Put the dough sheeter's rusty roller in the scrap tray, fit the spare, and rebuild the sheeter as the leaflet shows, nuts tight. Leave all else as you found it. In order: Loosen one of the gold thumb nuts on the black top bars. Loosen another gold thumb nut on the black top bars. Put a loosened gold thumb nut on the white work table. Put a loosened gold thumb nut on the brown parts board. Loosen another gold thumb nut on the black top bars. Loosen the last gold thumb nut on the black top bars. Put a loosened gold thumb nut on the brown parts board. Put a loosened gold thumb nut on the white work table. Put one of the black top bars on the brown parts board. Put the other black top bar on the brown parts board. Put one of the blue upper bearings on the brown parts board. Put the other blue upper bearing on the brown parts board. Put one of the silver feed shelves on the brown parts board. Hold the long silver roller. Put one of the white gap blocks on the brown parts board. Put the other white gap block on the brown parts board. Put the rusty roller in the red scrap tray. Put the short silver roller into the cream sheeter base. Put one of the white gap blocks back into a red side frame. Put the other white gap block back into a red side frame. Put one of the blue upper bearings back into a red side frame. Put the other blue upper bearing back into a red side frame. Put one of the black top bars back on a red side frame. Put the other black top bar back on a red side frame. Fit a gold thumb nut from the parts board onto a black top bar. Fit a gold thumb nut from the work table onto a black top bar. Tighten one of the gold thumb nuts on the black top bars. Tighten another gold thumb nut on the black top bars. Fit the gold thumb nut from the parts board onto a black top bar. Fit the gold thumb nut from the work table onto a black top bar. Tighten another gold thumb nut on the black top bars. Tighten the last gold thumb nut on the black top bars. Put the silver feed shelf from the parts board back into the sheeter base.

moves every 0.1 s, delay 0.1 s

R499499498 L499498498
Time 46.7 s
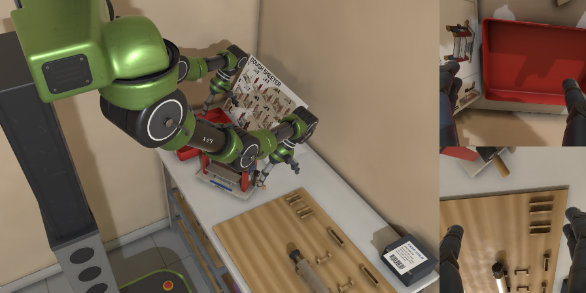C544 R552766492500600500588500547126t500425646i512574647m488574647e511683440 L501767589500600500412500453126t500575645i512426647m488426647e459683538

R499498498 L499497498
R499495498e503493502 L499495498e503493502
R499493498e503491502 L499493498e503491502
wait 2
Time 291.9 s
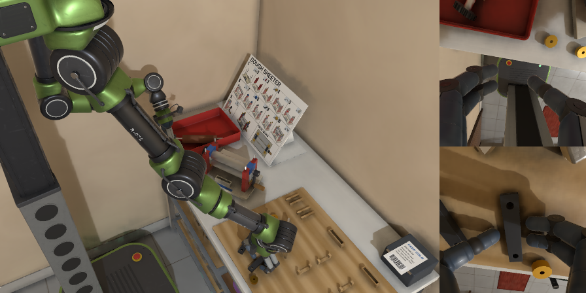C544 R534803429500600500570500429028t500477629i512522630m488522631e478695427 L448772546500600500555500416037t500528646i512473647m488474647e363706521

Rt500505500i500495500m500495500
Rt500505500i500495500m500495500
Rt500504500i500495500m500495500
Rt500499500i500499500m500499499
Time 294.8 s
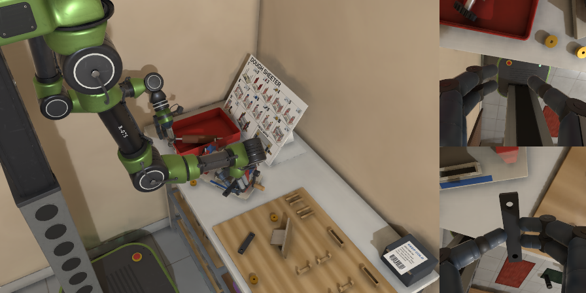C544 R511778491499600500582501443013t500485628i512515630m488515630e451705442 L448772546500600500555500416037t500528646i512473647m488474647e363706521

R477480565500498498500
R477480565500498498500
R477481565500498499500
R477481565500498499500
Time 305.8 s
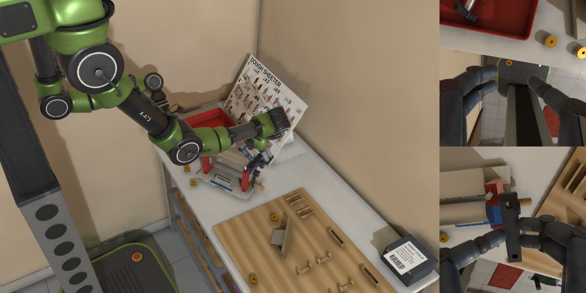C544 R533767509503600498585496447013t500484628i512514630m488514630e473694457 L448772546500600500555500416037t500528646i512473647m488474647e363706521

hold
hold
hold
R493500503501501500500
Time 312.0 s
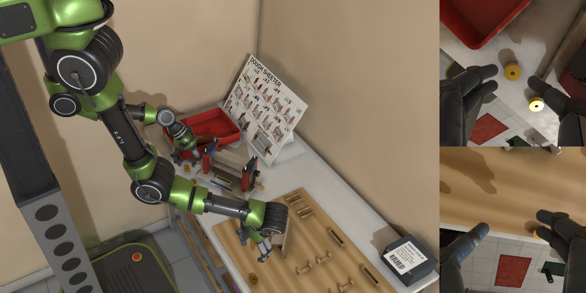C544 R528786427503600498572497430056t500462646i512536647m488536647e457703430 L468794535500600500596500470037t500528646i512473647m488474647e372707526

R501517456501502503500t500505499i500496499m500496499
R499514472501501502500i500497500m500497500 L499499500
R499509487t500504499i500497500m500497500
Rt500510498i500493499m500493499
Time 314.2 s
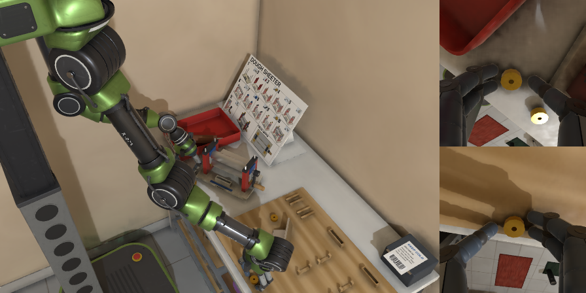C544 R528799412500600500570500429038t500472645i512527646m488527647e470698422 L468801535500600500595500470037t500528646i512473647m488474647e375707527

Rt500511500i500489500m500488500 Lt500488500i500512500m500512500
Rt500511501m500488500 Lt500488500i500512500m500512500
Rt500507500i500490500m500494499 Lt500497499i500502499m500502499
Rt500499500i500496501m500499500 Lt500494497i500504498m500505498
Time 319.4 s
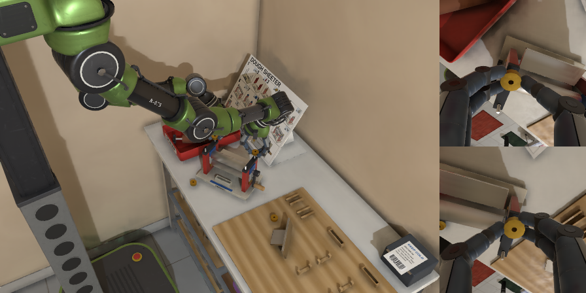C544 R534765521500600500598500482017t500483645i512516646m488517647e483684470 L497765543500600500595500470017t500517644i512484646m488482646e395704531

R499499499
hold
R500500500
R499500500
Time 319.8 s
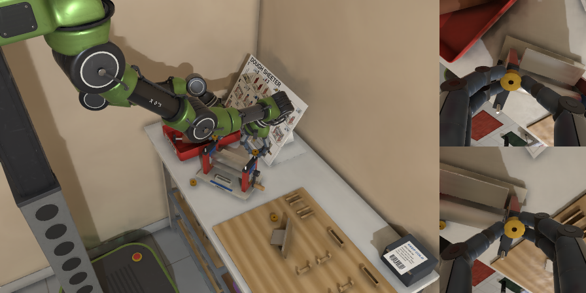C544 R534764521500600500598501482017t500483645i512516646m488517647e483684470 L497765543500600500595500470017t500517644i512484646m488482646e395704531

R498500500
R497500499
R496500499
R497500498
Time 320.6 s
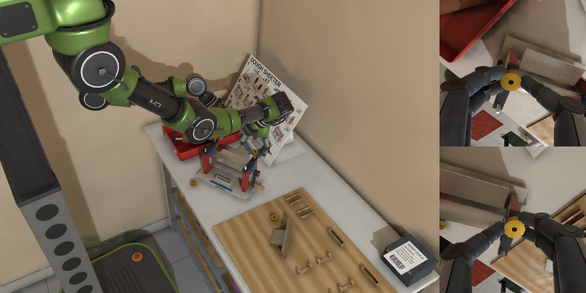C544 R533764521500600500598500482017t500483645i512516646m488517647e483684469 L497765543500600500595500470017t500517644i512484646m488482646e395704531

R501499501
R499500501
R499501501t500511496i500493497
R498501500t500512496i500492497m500487495
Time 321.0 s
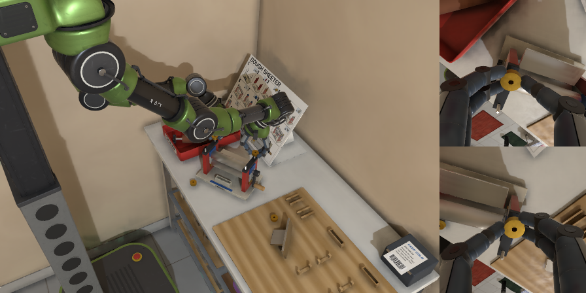C544 R534765521499600500598501482017t500483645i512516646m488518647e483684469 L497765543500600500595500470017t500517644i512484646m488482646e395704531

Rt500510497i500493498m500488496
Rt500511496i500492497m500487495
hold
hold
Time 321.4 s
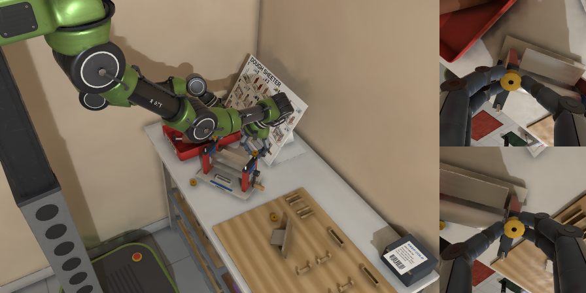C544 R534765521499600500598501482017t500482645i512516646m488517647e483684469 L497765543500600500595500470017t500517644i512484646m488482646e395704531

R499500500500496499500t500513495i500491497m500487495 L499500500500497500500t500490497i500510496m500511496
R499501500500492499500t500514495 L499501500500493500500m500512496
R499503500500486500500m500486495 L499503500500488500500
R499503500500483500500 L499504500500486500500t500489496m500511496
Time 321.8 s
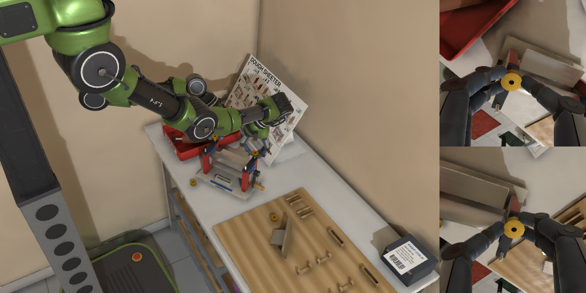C544 R533766521500600500599500486017t500482645i512515646m488517647e483683470 L497765543500600500597500474017t500518645i512484645m488483646e395704531

R499503500500484500500 L499504500500486500500
R499503500 L499503500500492500500
R499502500500512500500 L499502499500513500500
R500501500500536499500 L498501499500537500500
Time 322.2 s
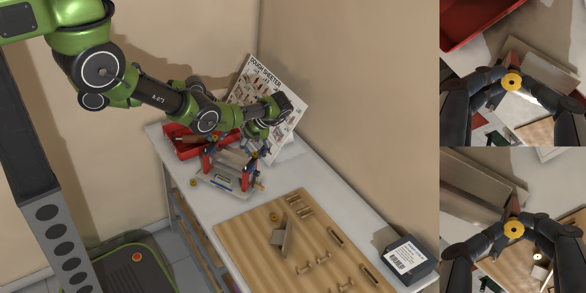C544 R533767521500600500600500501017t500482645i512515646m488517647e486680473 L497767543500600500599500486017t500518645i512484645m488483646e394704530

R500499500500556499500 L499500499500556500500
R500499500500567500500 L499499499500567500500
R500499500501572500500 L499499499499572499500
R500499500501574500500 L499499499499574499500
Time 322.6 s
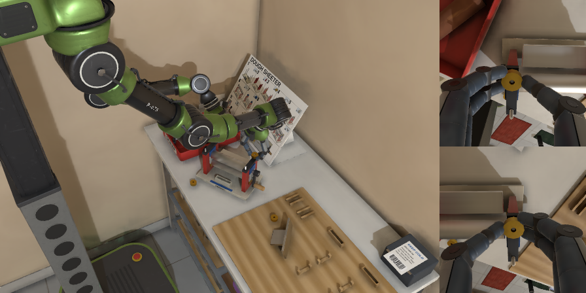C544 R534767521501600499585499447017t500482646i512514646m488517647e480687466 L496767543499600501575502434017t500518645i512485645m488484646e399703533

R500499500501575500500 L498499499499574500500
R500499500501575500500 L498499499499574500500
R499499499502575499500 L498499500499574501500
R499499499502573499500t500513495i500493497m500488495 L498499500499573501500t500490496i500507497m500508497
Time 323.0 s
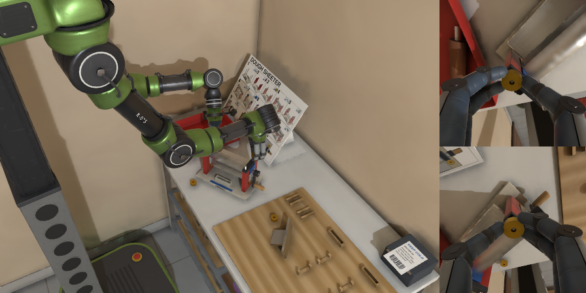C544 R534767520500600498518498402017t500482646i512514646m488517647e468697457 L496767543501600502503502400017t500518645i512485645m488484646e411698537

R499499500502555499500t500505498i500497499m500495498 L498499500499555502500t500496499i500503499m500503499
R499499500502530499500t500499500i500501500m500501500 L498499500499531502500t500501500i500499500m500499500
R498499500501495499500t500498500i500502500m500502500 L498499500500495501500t500502500i500498500m500498500
R498499501500464499500t500497500i500503500m500502500 L499499500500464500500t500503500i500497500m500497500
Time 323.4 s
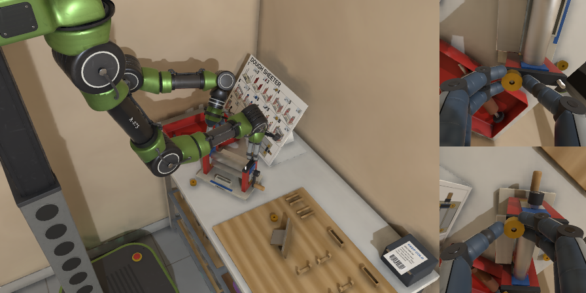C544 R534767520499600500464500407019t500481646i512516646m488519647e459701453 L496767543500600500449500414019t500520645i512484645m488482646e423691538

R498499501500442500500t500496500i500504500m500503500 L499499500500442500500t500504500i500496500m500496500
R498499501500432500500t500492500i500509500m500508500 L499499499500432500500t500506500i500493501m500493500
R498498501501428500500t500493500m500507500 L499499499499428500500i500493501
R498498501501427501500t500496500i500506501 L499499499499427499500
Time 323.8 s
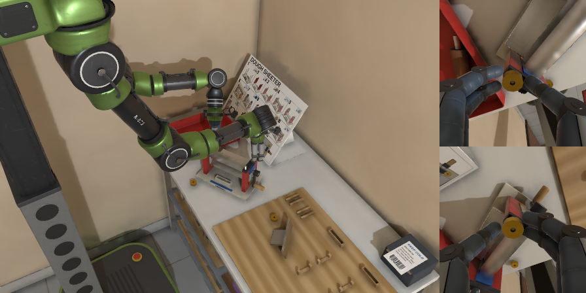C544 R534768520500600498522498402031t500475646i512522646m488523647e465699455 L497767543500600501507501400030t500525645i512478646m488477646e415696538

R498498501501426501500 L499499500499427499500i500497501m500498501
R498498501501427501500t500503500i500499501m500497500 L499499500500427499500t500498501i500501501m500501501
R498498500500428501500t500511500i500490500m500489500 L499498500500428499500t500490500i500509500m500510500
R497497499500431502500t500504499i500497499m500497499 L500498499500431498500t500497499i500502499m500503499
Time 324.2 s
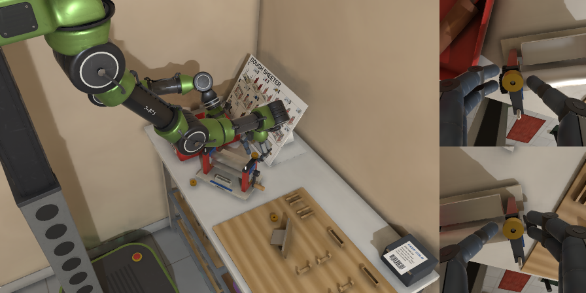C544 R534768521502600500586499449035t500474646i512525647m488525647e477690464 L496768544498600500577502437033t500526646i512476647m488475647e401702534

R497497499500445502500t500503500i500497500m500497500 L501498499500446498500t500497500i500503500m500503500
Rt500503499i500498499m500498499 L501498499501467498500t500498500i500501500m500501500
Rt500509497i500493498m500493498 L500499499501486498500t500492498i500506499m500506499
R498498499499497500500t500514495i500489497m500489497 L499499499501497499500t500487495i500510497m500510497
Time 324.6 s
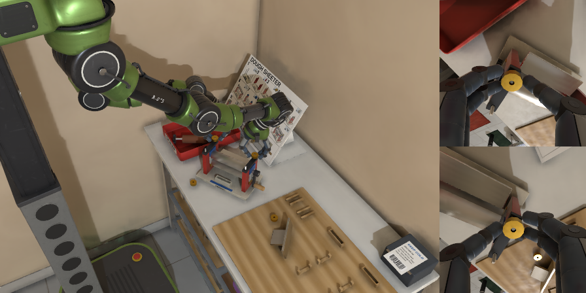C544 R533767520500600501600500503023t500479645i512520646m488520646e485681472 L497767544499600500599501487023t500521645i512480646m488480646e395704530

R499499499499514500500t500514495i500490497m500489497 L498500499500514500500t500499500i500501500m500501500
R500498500500535499500 L498500499500535500500t500495499i500503499m500503499
R500499500500554499500t500508497i500496499m500494498 L498499499500554500500t500490497i500507498m500507498
R499498500500566500500t500510497i500496499m500493498 L499499499500565500500t500486494i500509497m500509497
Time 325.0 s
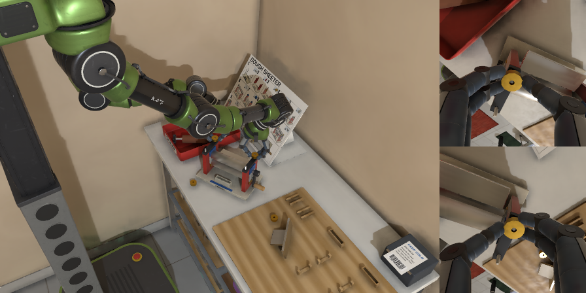C544 R533768521500600500599500484017t500482644i512515645m488517646e485682471 L497767543499600500595501469018t500519645i512483646m488483646e395704531

R499498500501571500500t500511496i500495498m500492497 L499499499499571500500
R499498500501573500500t500513495i500493498m500491497 L498499499499573500500t500485495
R499499500501574500500 L498499499498574500500t500486495
R499499500501574500500t500513495m500490497 L498499500498573500500m500508497
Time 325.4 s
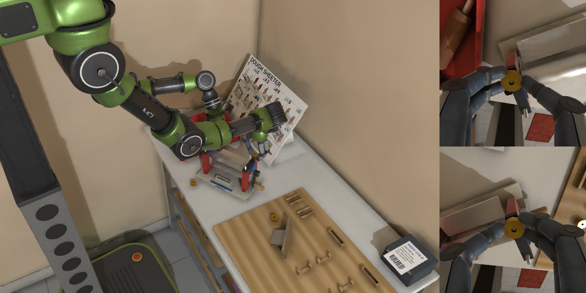C544 R534768521500600498560499420017t500482644i512515645m488517646e475692462 L497767543500600502547502412016t500517644i512485645m488484645e404701535

R499498500502574500500 L498499500498573500500i500508498
R499498500502574499500 L498499500499573501500
R499498500502561499500t500507498i500496499m500495498 L498498500499561501500t500493498i500504499m500504499
R498498501502539499500t500501500i500501500m500501500 L498498500499539501500t500499500i500499500m500500501
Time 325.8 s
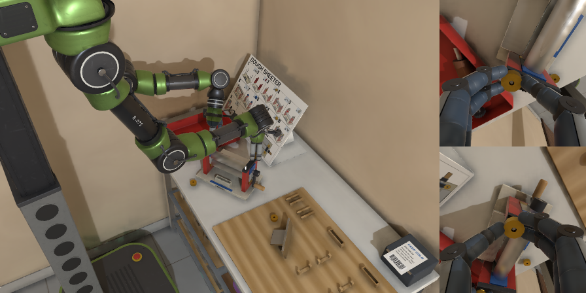C544 R534768520499600498484498401016t500482644i512515645m488516646e463699455 L496768543501600501469501405016t500517644i512485645m488484645e417694538

R498498501502506499500t500499500i500502500m500502500 L498499500499507501500t500501500i500498500m500498500
R497499501501473499500t500497500i500503500m500503500 L499499501500473501500t500503500i500497500m500497500
R497499500500448500500t500496500i500503500m500503500 L499500501500448500500t500504500i500496500m500496500
R498499500500434500500t500493500i500507500m500507500 L499499500500434500500t500507500i500492500m500493500
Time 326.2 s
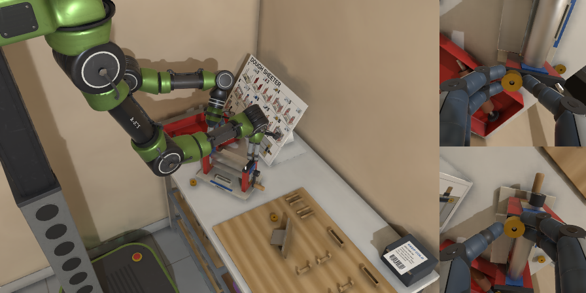C544 R534768521500600499480499402022t500480645i512518646m488519646e459701453 L496767543500600501464501407021t500521645i512482646m488481646e421692538

R499498501501429500500i500508500 L499499500499429500500t500507500
R499498501501427500500 L499499499499427500500t500505500i500494500m500495500
R499498500501427501500t500498501i500503501 L499499499499427499500i500497501
R499498500501427501500 L499499499500427499500
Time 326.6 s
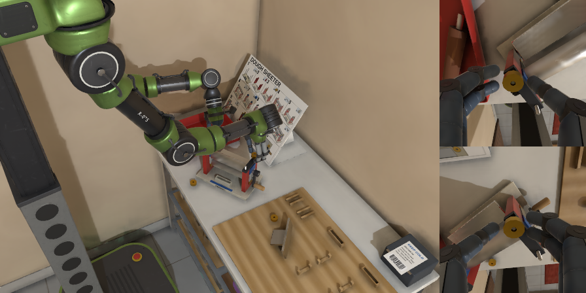C544 R534768520501600499554498416035t500474645i512526646m488525646e470696458 L497768544499600501540501409035t500528645i512475646m488475646e409699537

R498498500501428502500t500507501i500493501m500492501 L499498499500428499500t500492501i500507501m500508501
R497497500500430502500t500502500i500499500m500499500 L499498499500430498500t500499500i500501500m500501500
R497497499500439501500t500502500i500498500m500499500 L500498499500440498500t500499500i500502500m500501500
R497497499500459501500t500505500i500494500m500494500 L500499499500460498500t500495500i500506500m500505500
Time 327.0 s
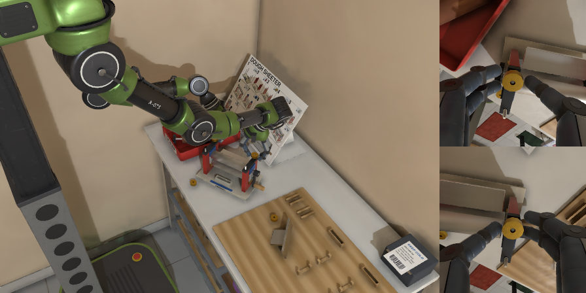C544 R534768520501600500598499480029t500477646i512523647m488522647e482685468 L496767544498600500594502465030t500524646i512477647m488478647e397703532

Rt500505500i500495500m500495500 L500499499500479498500t500495500i500505500m500504500
Rt500505500i500494500m500495500 Lt500495500i500505500m500505500
Rt500504499i500497499m500497499 Lt500499500i500501500m500501500
Rt500509497i500494498m500493498 Lt500493498i500505499m500505499
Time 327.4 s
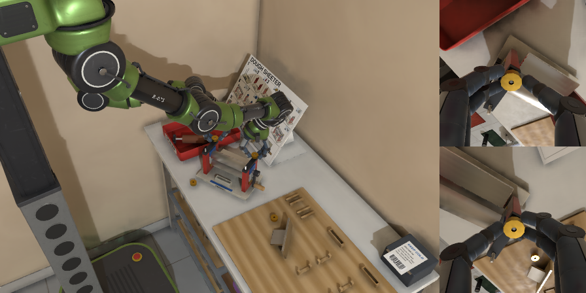C544 R533767520500600500600500506021t500481646i512518647m488519647e486680473 L497767543500600500600500490021t500520645i512482647m488481647e394704530

Rt500514494i500490496m500489496 Lt500488496i500509497m500509497
Rt500514494i500490496m500488496 Lt500485494i500512496m500512496
Rt500514494i500490496m500487495
R499498500500508500500i500490497 L499499499501508500500i500511496m500512496
R500498500500527500500 L498499499501527501500
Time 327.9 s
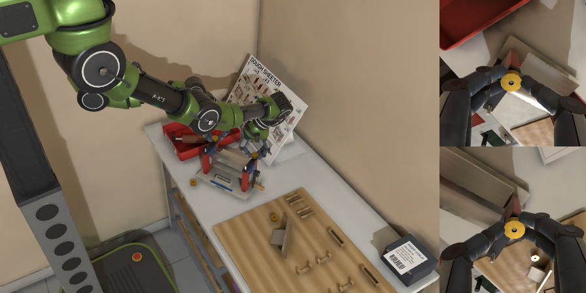C544 R533768520500600500600500506017t500483645i512516646m488518646e486680473 L497767544500600500600500490017t500518645i512484646m488483646e394704530

R500498500500546499500i500491497 L498499499500546501500
R500499500500561500500 L498499499500561500500
R499498500500569500500 L498499499499569499500
R499498500501573500500 L498499498499573499500
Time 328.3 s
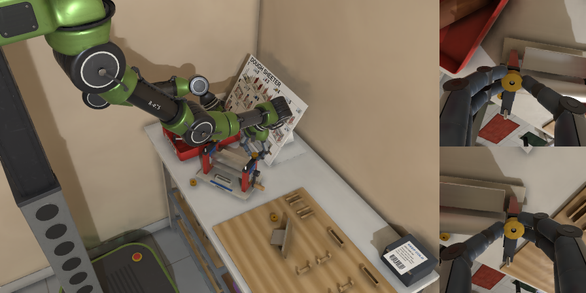C544 R534768521500600499591499458017t500482645i512514646m488517646e482686468 L497767543499600501583502445017t500519645i512485646m488484646e397703532

R499498500501574500500 L498499499498575500500
R499498500501574500500 L498499499498575500500
R499498500501574500500 L498499499498574500500
R499498500501574499500 L497499500499574501500
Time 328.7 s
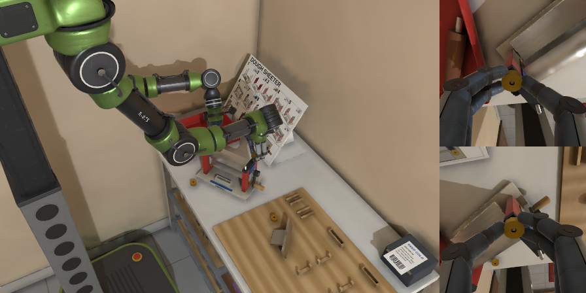C544 R534768521500600498532499405017t500482645i512515646m488517646e470696458 L497768543500600501517501401017t500518645i512485646m488484646e409699536

R499498500502568499500t500510496i500495498m500492497 L497499500499569501500t500490497i500506498m500507498
R498498501502548499500t500503499i500498499m500498499 L497498500499548501500t500497499i500502499m500502499
R498498501502521499500t500499500i500501500m500501500 L498498500499521501500t500501500i500499500m500499500
R497499501500485499500t500498500i500502500m500502500 L498499500500485501500t500502500i500498500m500498500
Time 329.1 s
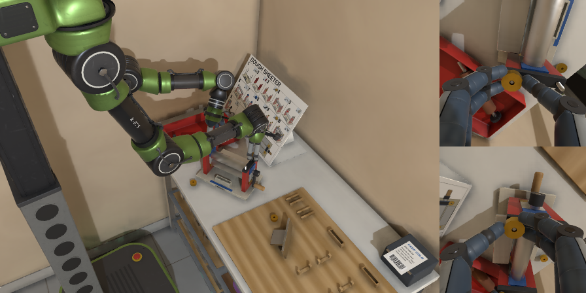C544 R534768520499600500465500406018t500482645i512516646m488519646e459701453 L496767543501600500451500413018t500519645i512484646m488483646e422692538

R497499500500456499500t500496500i500503500m500502500 L499499500500457500500t500503500i500497500m500497500
R497499500500438500500t500495500i500505500m500504500 L499500500500438500500t500504500i500495500m500495500
R498499500501430500500t500492500i500509500m500506500 L499499500500430500500t500507500i500492500m500493500
R499498501501427500500 L499499500499427500500t500505500i500493500
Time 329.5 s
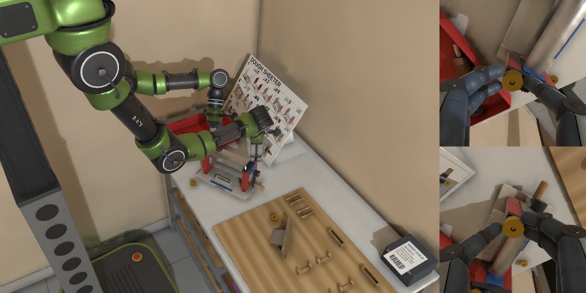C544 R534768520500600499508499400027t500477645i512520646m488522646e462700454 L496768543500600501493501400026t500523645i512480646m488479646e417695538

R499498500501427501500t500496500i500505500 L499498499499427499500i500495500
R499498500501427501500 L499499499500427499500
R498498500500427501500t500504500i500495500m500495500 L500499499500427499500t500496500i500504500m500505500
R497498500500429501500t500511500i500489500m500490500 L500499499500429498500t500495500i500504500m500504500
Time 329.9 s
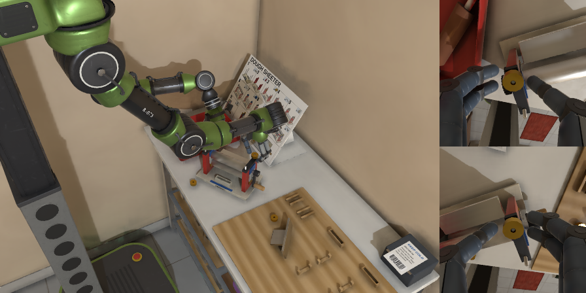C544 R534768520501600500578499437037t500472645i512526646m488526646e475692462 L496768543498600501568502426035t500527645i512474646m488474646e403701535

R497497499500433501500t500503500i500499500m500499500 L500498499500434498500t500496499m500503499
R497497499500452502500t500505499i500497499m500496499 L500498499500452497500t500496500i500504500m500505500
R497497499499473501500t500499500i500496500m500496500 Li500504500
R498498499t500505499i500495499m500495499 L500499499501490499500t500497501i500504500
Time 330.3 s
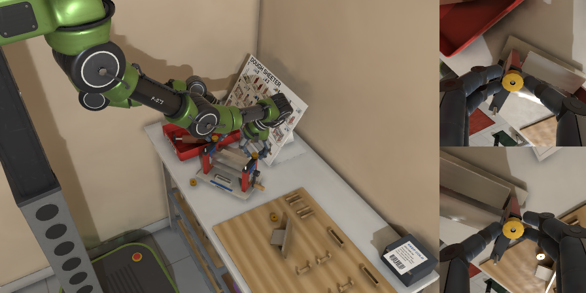C544 R533768520500600501600500499025t500479645i512521646m488520646e485682472 L496768544499600500599501484025t500522645i512479646m488480646e395704531

R499499499500500500500t500510497i500492498m500493498 L500499499501501500500t500497500i500504500m500504500
R499499500500520500500t500514495i500491497m500490496 L499499499501520500500t500499500i500501500m500501500
R499499500500541500500t500510497i500493498m500492498 L498499499500541500500t500494498i500505499m500505499
R499499500500559500500t500511496i500493498m500491497 L499499499500558500500t500489496i500509497m500509497
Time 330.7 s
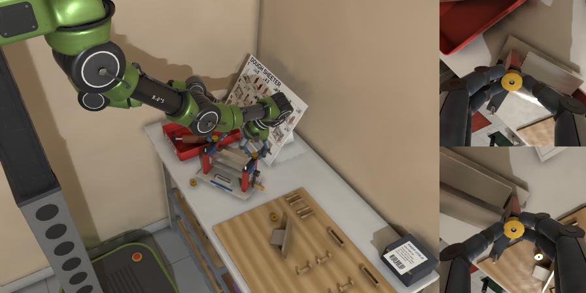C544 R533768520500600500600500494017t500482644i512515645m488517646e485681472 L497767543499600501598501478020t500520645i512482646m488482647e394704530

R499499500500568500500 L499499499499567500500t500487495i500509497m500509497
R499499500501571500500t500512496i500493498m500491497 L499499499499572500500t500486495m500509497
R499499500501573500500 L499499499498573500500
R499499500501573500500t500512496m500490497 L499499499498574500500t500487495
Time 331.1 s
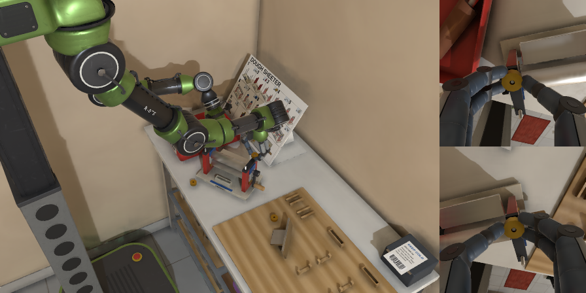C544 R534768521500600499570499429017t500482644i512515645m488516646e477691463 L496768543499600502559502419016t500518645i512485646m488485646e402702534

R499499500501573500500 L498499500498573500500
R499499500501573499500 L498499500499573500500
R499499500501571499500t500510497m500491497 L498498500499572501500t500489496i500506498m500507497
R499499500502554499500t500504499i500497499m500496499 L498498500499554501500t500496498i500503499m500503499
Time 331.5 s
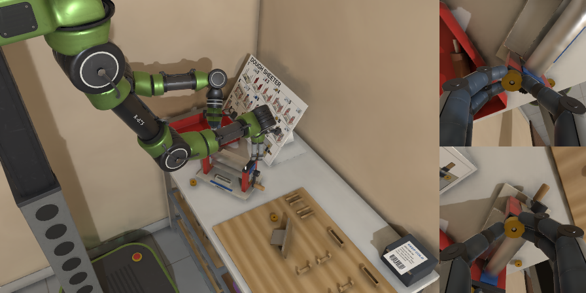C544 R534768520499600498497498400017t500482644i512515645m488516646e464699456 L496768543501600501482501402016t500518644i512485646m488485646e415696538

R498499501502530499500t500499500i500501500m500501500 Lt500501500i500499500m500499500
R498499501501495499500t500498500i500502500m500502500 L499499500499495501500t500502500i500498500m500498500
R497499500500464499500t500497500i500503500m500503500 L499499500500464501500t500503500i500497500m500497500
R497499500500442499500t500496500i500504500m500504500 L499499500500442500500t500504500i500496500m500496500
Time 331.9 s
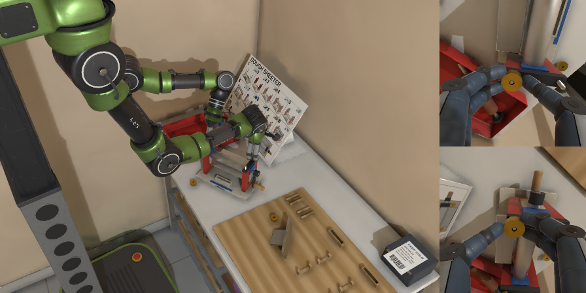C544 R534768521499600500470500405020t500480644i512517646m488518646e459701453 L496768543500600500455500411020t500520645i512483646m488482646e422691539

R498499500500431500500t500494500i500508500m500507500 L499499500500432500500t500508500i500492500m500492500
R499498501501428500500t500495501i500507501m500506500 L498499500500428500500i500492500
R499498501501427501500t500496501 L499499499499427500500t500503501i500494501
R499498500501427501500i500503501 L499499499499427499500
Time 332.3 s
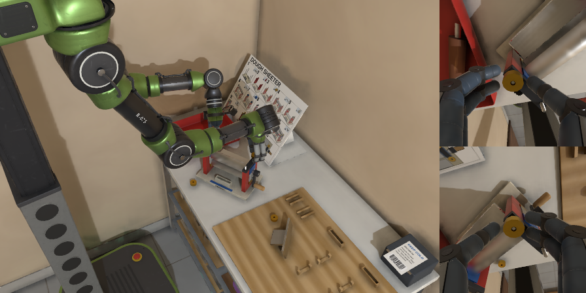C544 R534768520501600499541499409033t500475645i512524646m488525646e467697457 L496768544499600501527501404035t500527645i512476646m488475646e411698537

R498498500501426501500t500502500i500498500m500498500 L499499499500427499500i500501501m500502501
R498498500500428501500t500505500i500495500m500490500 L499499499500428498500t500491500i500510500m500510500
R498498500500430501500 L499498500500431498500t500497499i500503499m500502499
R497497499500445501500t500504500i500495500m500495500 L500498499500446498500t500497500i500504500m500503500
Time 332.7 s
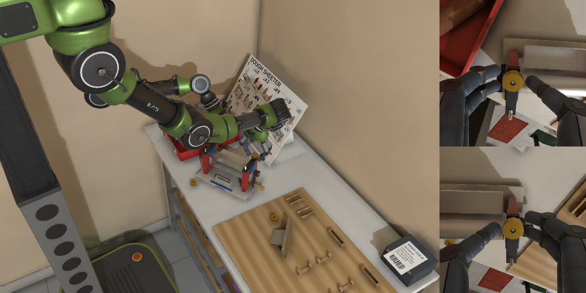C544 R534768520501600500594499467028t500477645i512523647m488521646e480687466 L496768543498600500588502453027t500523646i512479647m488479647e399703533

R497497499t500505500i500495500m500497500 L501498499500467498500t500495500i500505500m500504500
R497498499499486501500i500495500m500500501 Lt500496500i500504500m500504500
R498498500499497500500t500502499i500498499m500497499 L500499499501497499500t500495500i500504500m500504500
R499499500499514500500t500505498i500497499m500493498 L499499499501514500500t500497499i500503499m500502499
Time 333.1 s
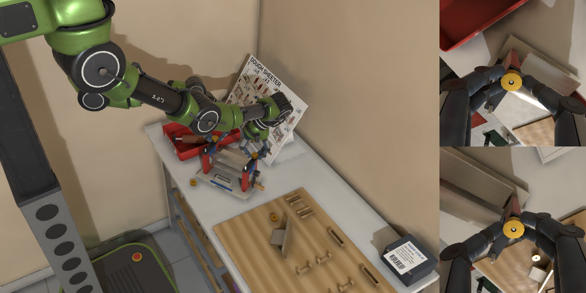C544 R533768520500600500600500504020t500481646i512517647m488519647e486680473 L497767543500600500599500489021t500520646i512482647m488482647e394704530

R499499500500535500500t500509496i500494497m500490496 L498500499500535500500t500491496i500507497m500507497
R499499500500554500500 L498500499500554500500t500486494i500512495m500511496
R499499500501565500500t500510496i500494498m500489496 L498499499500565500500i500511496m500509497
R499498500501570500500 L498499499499571499500t500486495
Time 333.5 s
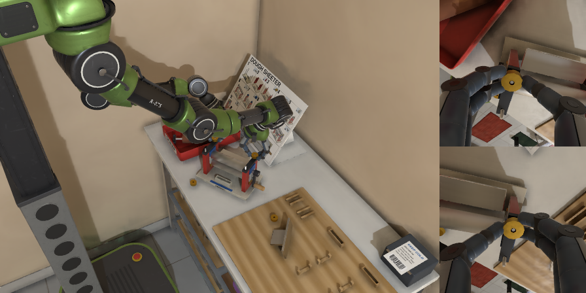C544 R534768521500600499594499467018t500481644i512515645m488517646e483684469 L497768543499600501588501453017t500518645i512484646m488485645e396703531

R499498500501572500500t500512496m500488496 L498499499499573499500
R498498500501573500500t500513495i500494498m500487495 L498499499498574500500
R498498500501573500500i500493498m500486495 L498498500498574500500
R498498500501573500500 L498498500499573501500
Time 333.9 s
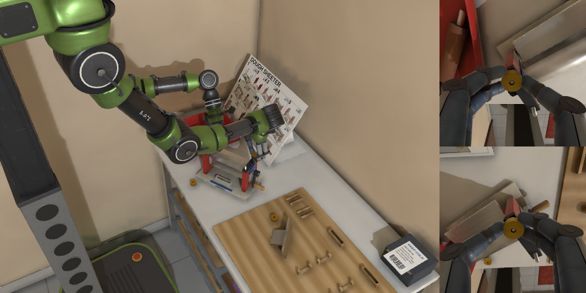C544 R534768520500600499542499409017t500482644i512514645m488517646e471695459 L496768543500600502528501404016t500518645i512484646m488485645e407700536

R499498500501573500500 L498498500499573501500
R499498501501560499500t500506498i500497499m500493498 L498498500499561501500t500493498i500505499m500504499
R498498501501538499500t500501500i500501500m500501500 Lt500501500i500499500m500501500
R498498501501505499500t500499500i500502500m500502500 L498498500499506501500t500501500i500498500m500499500
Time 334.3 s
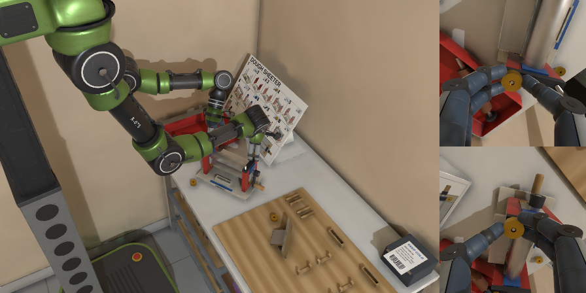C544 R534768520499600499469499405017t500482644i512515646m488517647e460700454 L496768543501600500455501411017t500519645i512484646m488484646e420693538

R497499501500472499500t500497500i500502500m500502500 L499499500500473501500t500503500i500497500m500497500
R497499500500447499500t500496500i500503500m500503500 L499499500500448500500t500503500i500497500m500496500
R498499500500434500500t500493500i500507500m500507500 L499499500500434500500t500506500i500493500m500492500
R499499501501429500500t500493500i500509500 L498499500500429500500t500506500i500493500
